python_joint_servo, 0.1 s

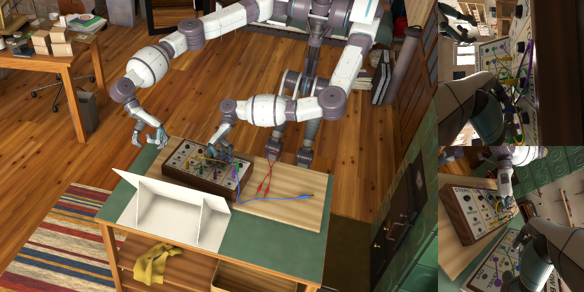R joints 88 40 -84 32 134 -77 -134, 880 -453 1008, 48 14 -86, -27 96 0, 35, tips 23 20 140, 23 96 142, 9 54 93. L joints 73 0 -98 78 -3 -88 38, 733 -177 904, 53 65 -54, -81 58 -9, 0, tips 22 -45 131, 27 -71 136, 9 -56 79. Torso joints 553. Base. Camera 1869 212 2044, -71 -26 -66, -38 92 4
right.servo_j([1.533, 0.702, -1.473, 0.563, 2.345, -1.336, -2.343])
right.gripper.move(0.035)
right.move_thumb(0.023, 0.020, 0.140)
right.move_index(0.023, 0.096, 0.142)
right.move_middle(0.009, 0.054, 0.093)
left.servo_j([1.278, 0.000, -1.711, 1.358, -0.060, -1.542, 0.671])
left.gripper.move(0.000)
left.move_thumb(0.022, -0.045, 0.131)
left.move_index(0.027, -0.071, 0.136)
left.move_middle(0.009, -0.056, 0.079)
torso.move(0.553)
base.move(0.000, 0.000, 0.000)

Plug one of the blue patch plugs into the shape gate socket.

right.servo_j([1.530, 0.700, -1.473, 0.561, 2.345, -1.335, -2.344])
right.move_index(0.023, 0.097, 0.141)
left.servo_j([1.277, -0.002, -1.714, 1.354, -0.058, -1.545, 0.664])
left.move_thumb(0.026, -0.056, 0.126)
left.move_index(0.030, -0.058, 0.127)
left.move_middle(0.009, -0.055, 0.082)
base.move(0.000, 0.000, 0.001)
